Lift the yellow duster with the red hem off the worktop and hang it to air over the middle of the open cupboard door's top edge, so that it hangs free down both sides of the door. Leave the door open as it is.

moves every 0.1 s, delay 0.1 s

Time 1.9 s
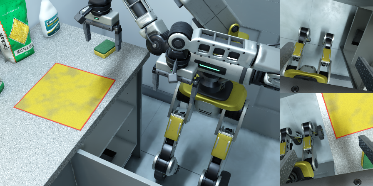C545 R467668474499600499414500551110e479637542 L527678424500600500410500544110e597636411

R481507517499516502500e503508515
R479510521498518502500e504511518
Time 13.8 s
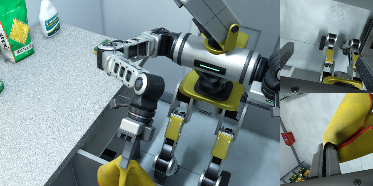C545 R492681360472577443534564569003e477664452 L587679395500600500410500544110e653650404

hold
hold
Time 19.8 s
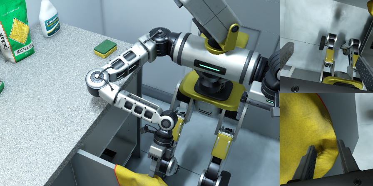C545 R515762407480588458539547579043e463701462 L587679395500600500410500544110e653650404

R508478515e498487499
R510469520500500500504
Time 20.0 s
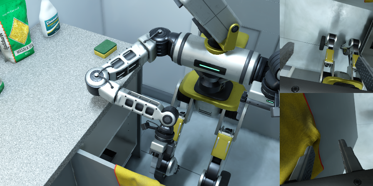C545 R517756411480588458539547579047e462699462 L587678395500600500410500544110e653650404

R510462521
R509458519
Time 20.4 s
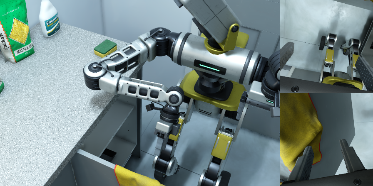C545 R520740418480588458539547579047e462690461 L587679395500600500410500544110e653650404

R504469509
R503479506
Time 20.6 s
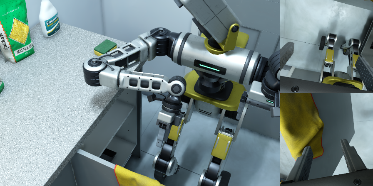C545 R521731421480588457539547579050e462686461 L587679395500600500410500544110e653650404

R502489502
hold
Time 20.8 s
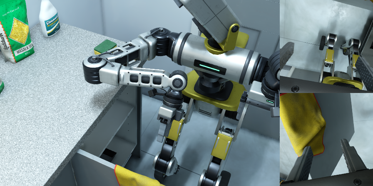C545 R522730421480588458539547579050e462684460 L587679395500600500410500544110e653650404

R500500500
hold
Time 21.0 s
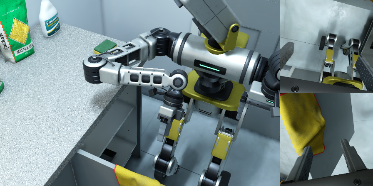C545 R522730421480588458539547579050e463684460 L587679395500600500410500544110e653650404

R500500500
hold
hold
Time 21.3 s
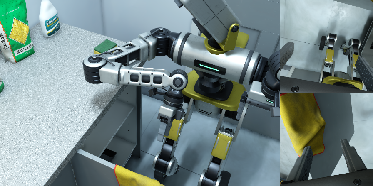C545 R522730421480588458539547579050e463684460 L587678395500600500410500544110e653650404

hold
hold
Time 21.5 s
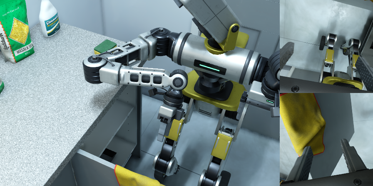C545 R522730421480588458539547579050e463684460 L587678395500600500410500544110e653650404

hold
hold
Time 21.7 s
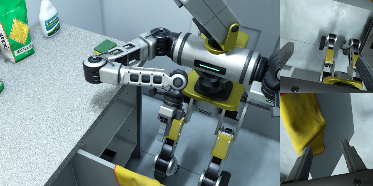C545 R522730421480588458539547579050e463684460 L587678395500600500410500544110e653650404

hold
hold
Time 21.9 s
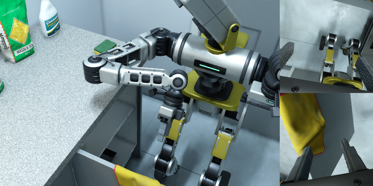C545 R522730421480588458539547579050e463684460 L587678395500600500410500544110e653650404

hold
hold
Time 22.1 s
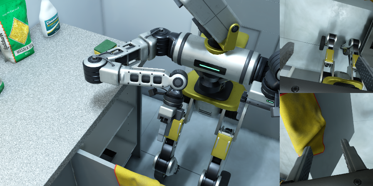C545 R522730421480588458539547579050e463684460 L587678395500600500410500544110e653650404

done
